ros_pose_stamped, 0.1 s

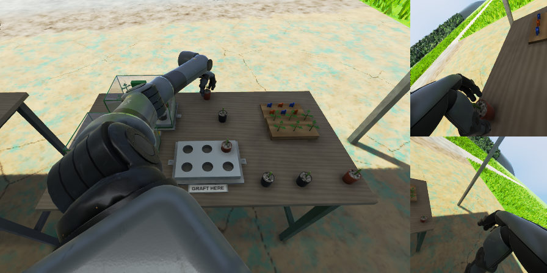R 514 -303 1319, 0 0 -100, 100 0 0, 96, tips 17 -13 122, 29 106 123, 6 107 125, -18 107 121. L 596 670 872, 0 0 -100, -97 -26 0, 52, tips 17 -12 124, 27 -80 124, 6 -81 124, -13 -40 67. Base. Head 52 50. Camera 98 60 1446, 40 50 -77, 78 -62 0
right_pose: {position: {x: 0.5135, y: -0.3035, z: 1.3188}, orientation: {x: -0.707, y: -0.707, z: 0.000, w: 0.000}}
right_gripper: {position: 0.0960}
right_thumb: {thumb_x: 0.0168, thumb_y: -0.0127, thumb_z: 0.1219}
right_index: {index_x: 0.0291, index_y: 0.1059, index_z: 0.1235}
right_middle: {middle_x: 0.0056, middle_y: 0.1070, middle_z: 0.1246}
right_ring: {ring_x: -0.0180, ring_y: 0.1068, ring_z: 0.1211}
left_pose: {position: {x: 0.5958, y: 0.6705, z: 0.8717}, orientation: {x: 0.794, y: -0.608, z: 0.000, w: 0.003}}
left_gripper: {position: 0.0519}
left_thumb: {thumb_x: 0.0165, thumb_y: -0.0121, thumb_z: 0.1235}
left_index: {index_x: 0.0266, index_y: -0.0804, index_z: 0.1244}
left_middle: {middle_x: 0.0056, middle_y: -0.0807, middle_z: 0.1244}
left_ring: {ring_x: -0.0131, ring_y: -0.0400, ring_z: 0.0669}
base: {forward: 0.0000, left: 0.0000, turn_left: 0.000}
head: {pan: 0.899, tilt: 0.873}

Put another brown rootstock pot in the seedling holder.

right_pose: {position: {x: 0.5134, y: -0.3038, z: 1.3188}, orientation: {x: -0.707, y: -0.707, z: 0.000, w: 0.000}}
left_pose: {position: {x: 0.5960, y: 0.6706, z: 0.8645}, orientation: {x: 0.794, y: -0.609, z: 0.000, w: 0.001}}
left_gripper: {position: 0.0521}
left_thumb: {thumb_x: 0.0167, thumb_y: -0.0128, thumb_z: 0.1235}
left_index: {index_x: 0.0269, index_y: -0.0802, index_z: 0.1244}
left_middle: {middle_x: 0.0056, middle_y: -0.0808, middle_z: 0.1244}
left_ring: {ring_x: -0.0131, ring_y: -0.0399, ring_z: 0.0670}
